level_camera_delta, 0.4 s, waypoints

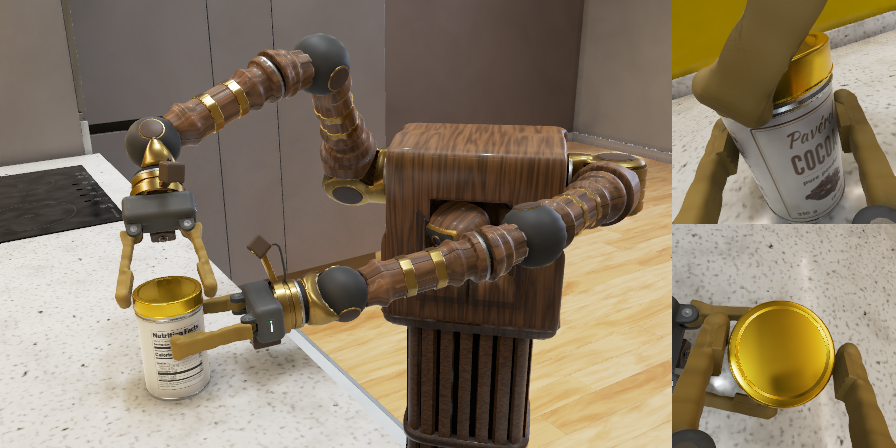R -211 339 733, 18 68 -71, -97 0 -24, 84. L -202 392 734, -94 4 -33, -33 0 94, 75. Camera 467, -1 34 94, 100 3 0

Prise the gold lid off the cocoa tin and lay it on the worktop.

R499494500499500503485 L500502500500500499485
